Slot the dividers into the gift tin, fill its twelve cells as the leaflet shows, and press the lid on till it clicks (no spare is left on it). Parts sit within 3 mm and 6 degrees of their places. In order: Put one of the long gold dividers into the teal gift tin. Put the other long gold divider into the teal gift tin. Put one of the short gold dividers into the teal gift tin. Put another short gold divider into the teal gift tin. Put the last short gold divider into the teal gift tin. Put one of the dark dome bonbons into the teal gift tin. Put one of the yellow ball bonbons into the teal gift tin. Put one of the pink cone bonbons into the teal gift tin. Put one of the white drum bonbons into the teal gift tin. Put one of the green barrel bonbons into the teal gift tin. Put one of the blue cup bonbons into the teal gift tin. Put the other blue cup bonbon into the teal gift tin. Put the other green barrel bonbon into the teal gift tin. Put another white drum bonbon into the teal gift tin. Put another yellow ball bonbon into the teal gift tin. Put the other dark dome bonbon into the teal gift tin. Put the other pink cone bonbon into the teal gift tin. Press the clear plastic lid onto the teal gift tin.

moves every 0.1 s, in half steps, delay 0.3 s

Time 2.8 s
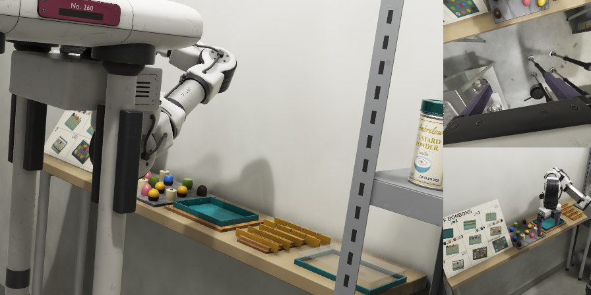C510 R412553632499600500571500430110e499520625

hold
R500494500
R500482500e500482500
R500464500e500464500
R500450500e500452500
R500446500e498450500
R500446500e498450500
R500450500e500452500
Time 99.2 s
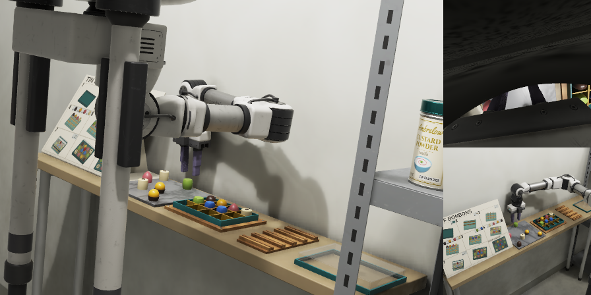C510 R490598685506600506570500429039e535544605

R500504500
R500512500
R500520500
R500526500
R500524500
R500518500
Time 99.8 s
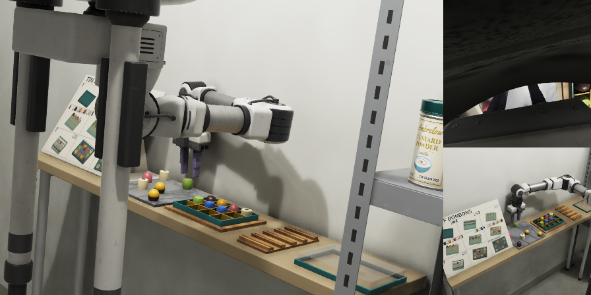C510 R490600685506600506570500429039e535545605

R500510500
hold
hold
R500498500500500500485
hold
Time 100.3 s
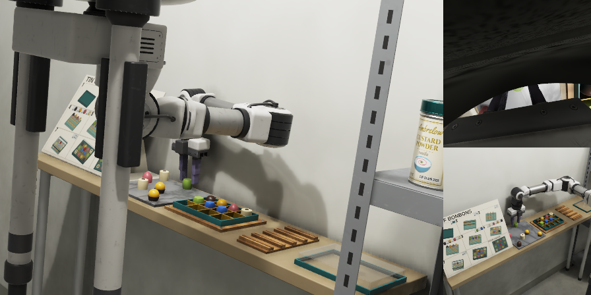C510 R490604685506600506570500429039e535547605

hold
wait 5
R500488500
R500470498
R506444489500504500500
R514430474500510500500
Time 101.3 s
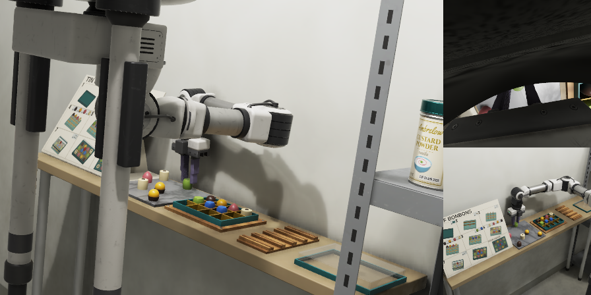C510 R490603685506600506570500429028e535546605

R530444443500518500500
R544472415500524500500e540494425
R550494400498526500500e547508403
R550500398498528500500e542510401
R550500398498528500500
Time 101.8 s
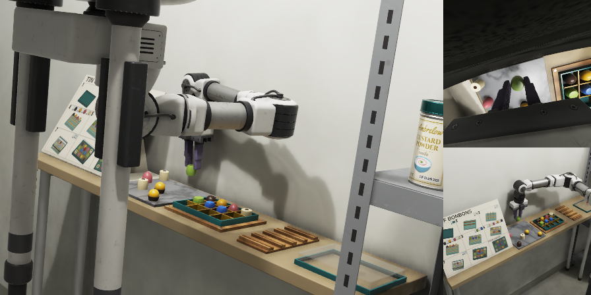C510 R494591677507600506564500423028e540540595

R552500396500528502500
R552500396500528502500
R552502396498528500500
R550502398498528500500
R550502398498528500500e500508383
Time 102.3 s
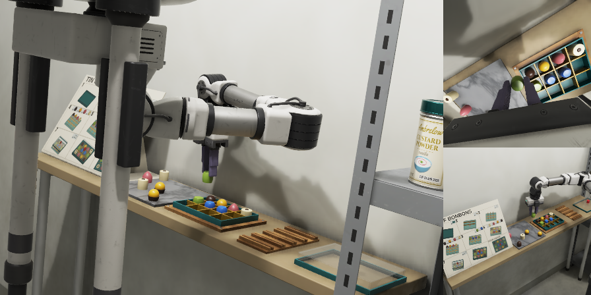C510 R507590651508600505544501410028e549542568

R550502400498526500500
R545506407498524500500
R533524432500520500500
R520538458500516500500e489482446
R508538483e495478475
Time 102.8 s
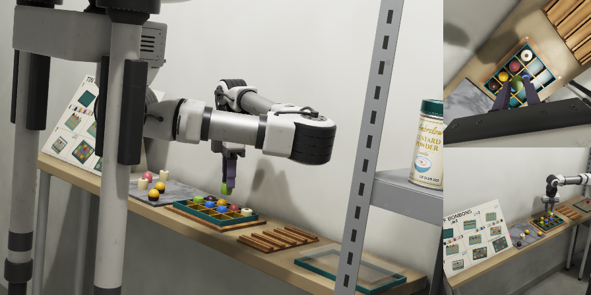C510 R519591626509600502522500402028e548544539

R503526494
R500512500
hold
R500502500500502500500
hold
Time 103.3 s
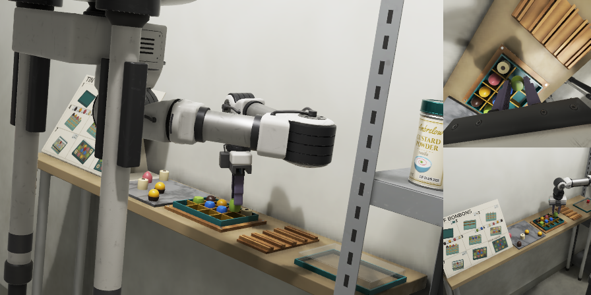C510 R523598618509600501513500401028e547542532

hold
hold
R500508500
R500518500
R502524500
R500524502
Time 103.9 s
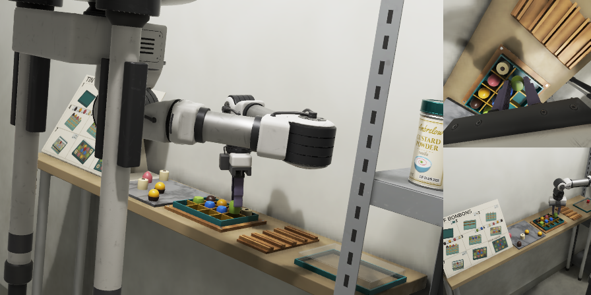C510 R523598618509600501512500401028e547543532

R500520500
R500514500500500500510
R500506500500500500506
hold
hold
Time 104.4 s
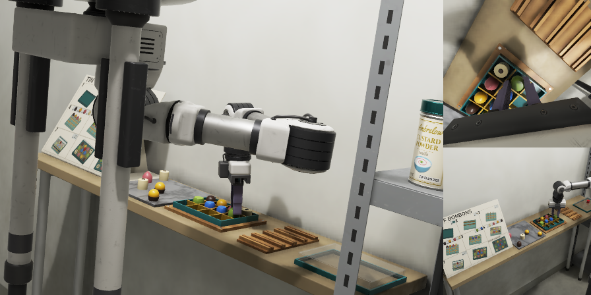C510 R523604618509600501512500401028e547545532

hold
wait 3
R500486500
R498472502
R482454514500500502500
R464446529500502502504
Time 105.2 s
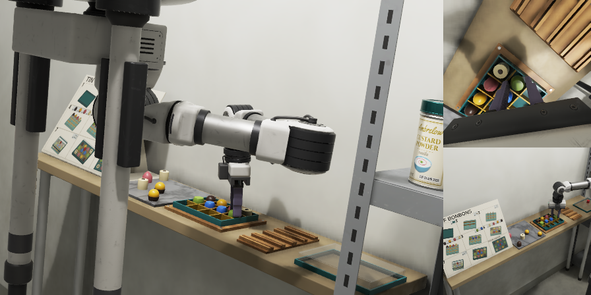C510 R523604618509600501512500401034e547545532

R439462548499504504500
R421484562499506504500e514494607
R410500571e510504624
R410500573499504504500
R410500573499506504500
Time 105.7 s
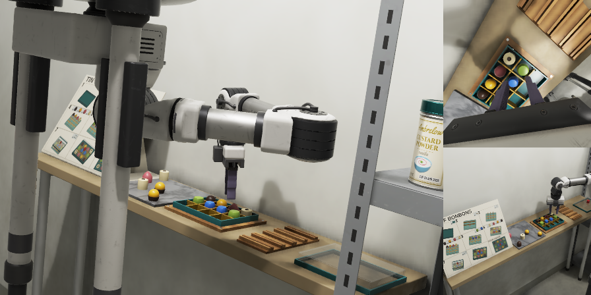C510 R514594625507600501510500401038e549540546

R410500571499506504500
R410502573501504504500
R410500573501504504500
R410500571501506504500
R410500571e453508611
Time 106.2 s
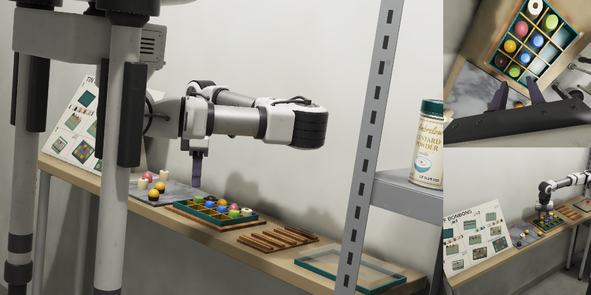C510 R491594643504600500506499400038e547540578

R412502569501504504500e446508604
R416502567501504504500e443504595
R430504557502504502500e449504576
R444508543502504502500e460506555
R466518526
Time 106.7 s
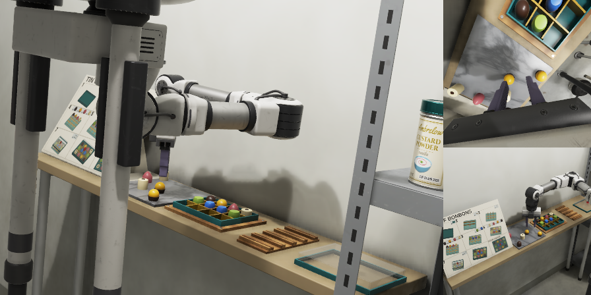C510 R469595661501600500502500400038e535540605

R486518512
R497512504
hold
R500500500
hold
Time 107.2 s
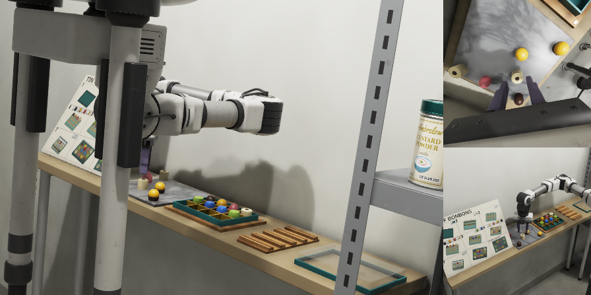C510 R459598669500600500500500400038e529542613

hold
R498508500
R498516498
R498524498
R500526500
R500520500
R500514500
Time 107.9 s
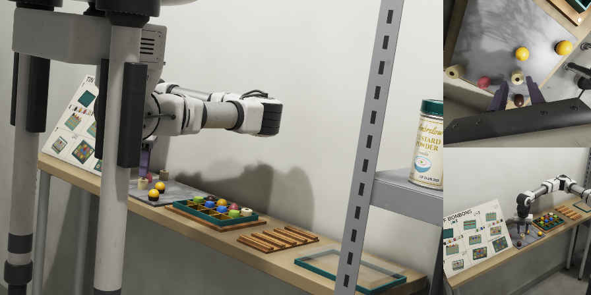C510 R459600669500600500500500400038e529543612

hold
hold
hold
R500500500500500500485
hold
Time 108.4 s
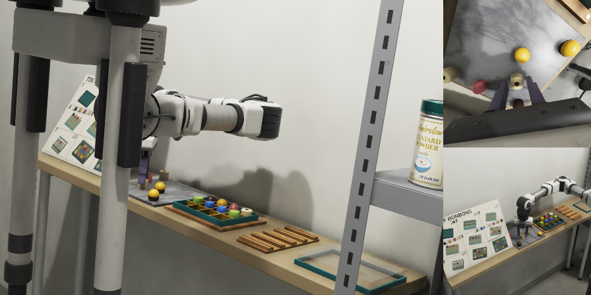C510 R459604669500600500500500400038e529545612

hold
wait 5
R500488500
R502472498
R507446493
R519430482
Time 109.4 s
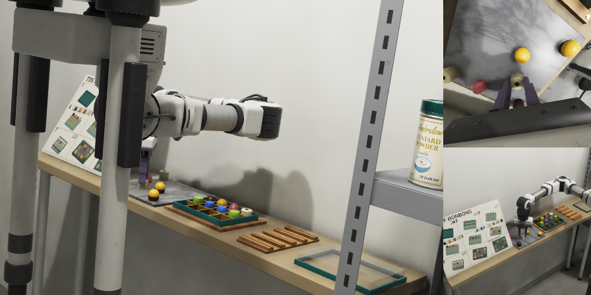C510 R459604669500600500500500400026e529544612

R540442459
R559470435
R573492421e557504407
R576498417e554512398
R576502417
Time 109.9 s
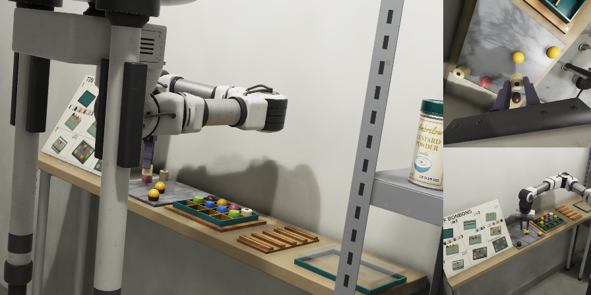C510 R464591663500600501500501400026e536538604

R576502417
R573502421498500500500
R566508428
R547524448
R526540469
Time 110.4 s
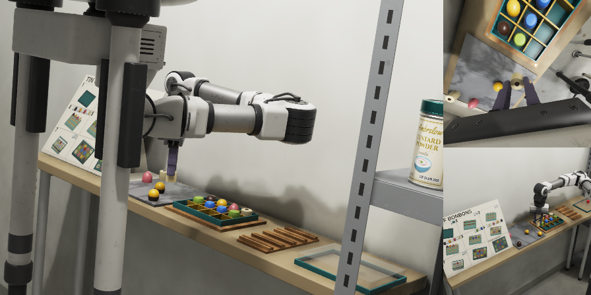C510 R483591643500600501500501400026e547540576

R510538487
R504528497
hold
R500504502
hold
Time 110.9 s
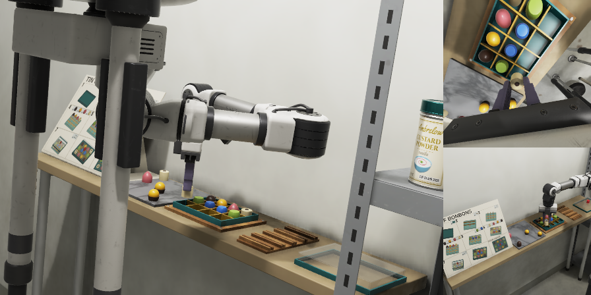C510 R491597633500600500500500400026e549544564

hold
hold
R498510500
R498518500
R496526499
R498526500
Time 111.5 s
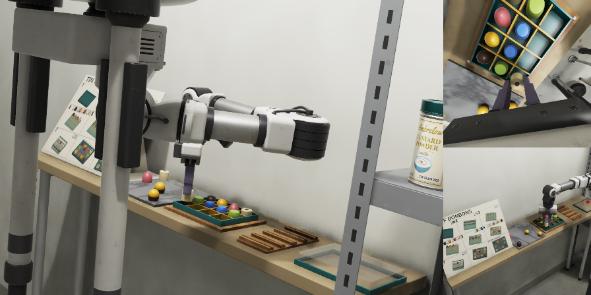C510 R491599634500600500500500400026e549545564

R500520500
R502512500500500500510
R500504500500500500506
hold
hold
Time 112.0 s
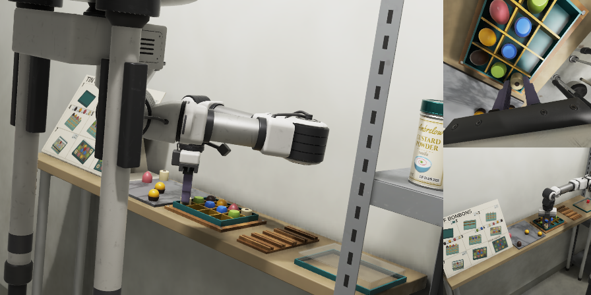C510 R491604633500600500500500400026e549547564

hold
hold
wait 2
R500488500e500500500
R498472502e502494500
R481454508
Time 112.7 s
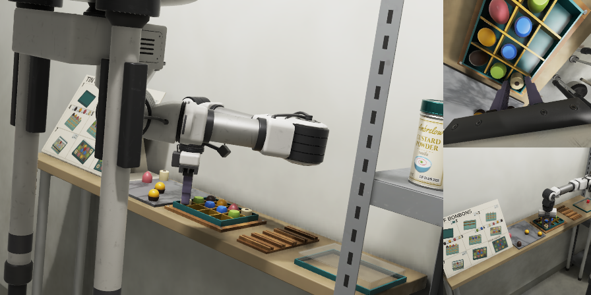C510 R491605633500600500500500400032e549547564

R459448517500500500505
R433462529
R416484537
R419502535
R434510527
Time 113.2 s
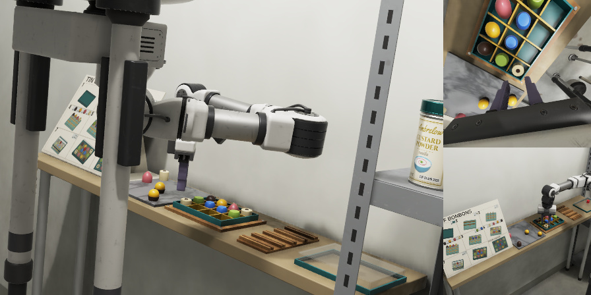C510 R484595637500600500500500400032e548543573

R461514517
R481516508
R494512503
hold
R500502500
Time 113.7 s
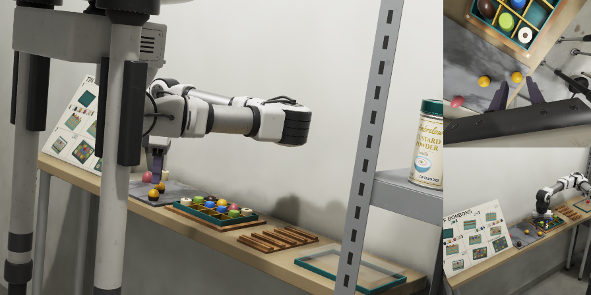C510 R470597643500600500500500400037e543543590

hold
hold
R500508500
R500518500
R500528500
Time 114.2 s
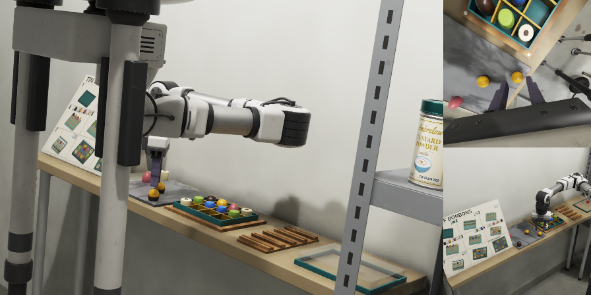C510 R470598643500600500500500400037e543543590

R500530500
R500524500
R500516500
R500508500
hold
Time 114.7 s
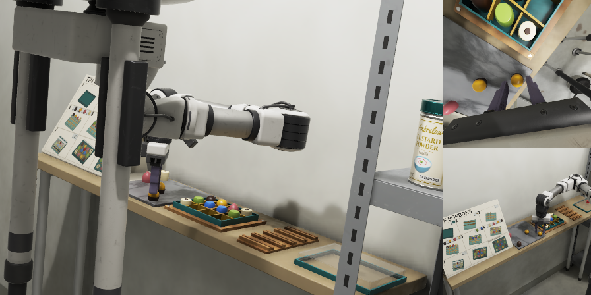C510 R470604643500600500500500400037e543546590

hold
R500500500500500500485
hold
hold
hold
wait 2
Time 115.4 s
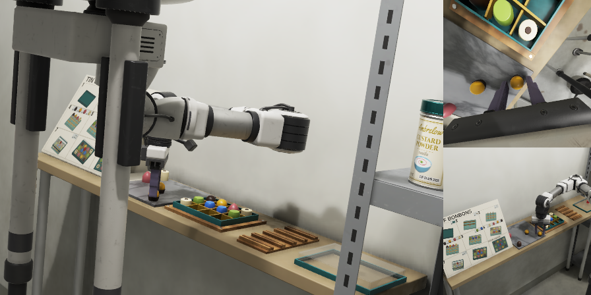C510 R470605643500600500500500400034e543546590

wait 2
R500484500
R502466498e505492495
R513442492
R531430480
R560446462
R584476443
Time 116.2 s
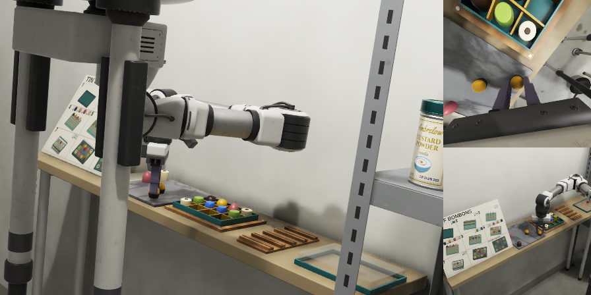C510 R470601643500600500500500400026e543545589

R598496434
R600500435e519514357
R597500436e506516364
R591504438e497516368
R573518451e492518398
